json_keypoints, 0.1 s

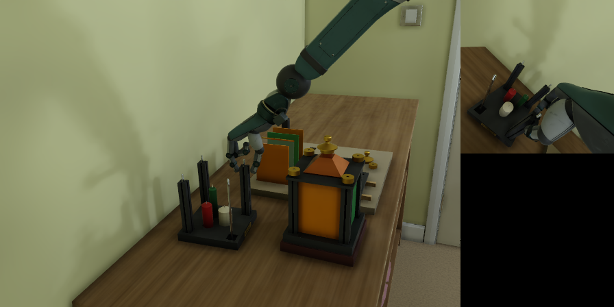R 682 -193 926, 3 6 -100, 92 -40 0, 15, tips 15 26 124, 15 67 125, 6 45 63. Base. Camera 749 738 1353, -4 -92 -38, -100 6 -6
{"arm": {"points": [678.7, -199.6, 1045.7, 665.6, -185.7, 925.9, 698.0, -199.9, 925.9], "thumb": [14.8, 25.5, 124.0], "index": [15.4, 66.9, 125.4], "middle": [6.4, 45.0, 63.3]}, "base": [0.0, 0.0, 0.000]}

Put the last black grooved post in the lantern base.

{"arm": {"points": [678.8, -199.5, 1045.9, 664.4, -185.1, 926.1, 699.5, -200.4, 926.2], "thumb": [14.8, 24.0, 123.9], "index": [14.9, 69.9, 125.4], "middle": [6.4, 44.3, 69.4]}}
